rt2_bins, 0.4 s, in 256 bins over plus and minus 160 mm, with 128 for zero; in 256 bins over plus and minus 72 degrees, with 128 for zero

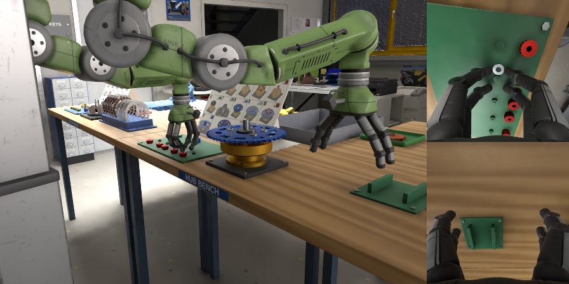R 459 -402 961, 0 -1 -100, 16 99 -1, 126, tips 19 -81 143, 18 80 143, -18 81 143, -18 -81 143. L 494 192 874, 0 0 -100, -100 9 0, 19, tips 18 18 147, 18 -18 147, -18 -18 147, -18 18 147. Base. Camera -272 -695 1183, 70 67 -25, 69 -72 -3

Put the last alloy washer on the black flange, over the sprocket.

0 128 128 128 128 128 128 0 128 128 128 128 128 128 128 128 128 128 128 128 128 128 127 128 128 128 237 128 124 128 128 132 128 128 132 128 128 124 128 128 128 128
